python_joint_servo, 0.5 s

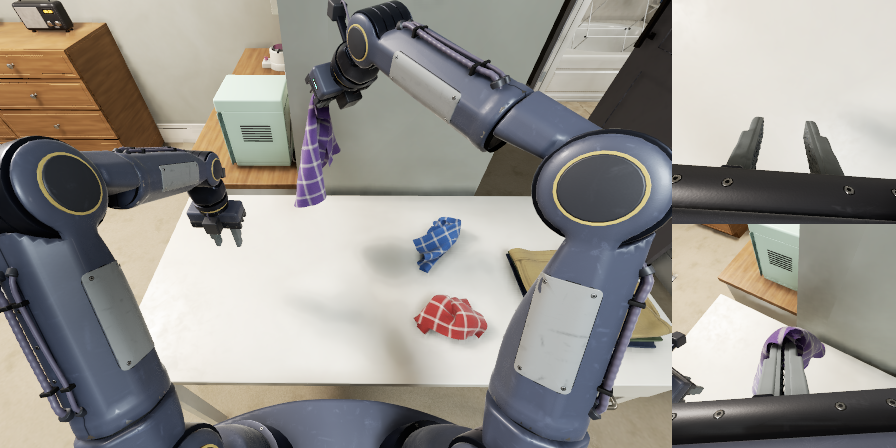R joints -17 37 22 59 -32 53 4, 643 27 1277, 60 38 -70, 54 -84 0, 2. L joints -3 36 -10 88 -17 56 2, 518 264 981, 0 0 -100, -4 -100 0, 40. Torso joints 567. Base. Head 0 49. Camera 52 0 1578, 66 0 -75, 0 -100 0
right.servo_j([-0.302, 0.647, 0.385, 1.028, -0.563, 0.922, 0.061])
right.gripper.move(0.002)
left.servo_j([-0.053, 0.625, -0.174, 1.535, -0.296, 0.979, 0.035])
left.gripper.move(0.040)
torso.move(0.567)
base.move(0.000, 0.000, 0.000)
head.move(0.001, 0.851)

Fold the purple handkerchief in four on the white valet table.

right.servo_j([-0.303, 0.648, 0.386, 1.027, -0.563, 0.923, 0.061])
right.gripper.move(0.000)
left.servo_j([-0.052, 0.624, -0.175, 1.535, -0.296, 0.979, 0.034])
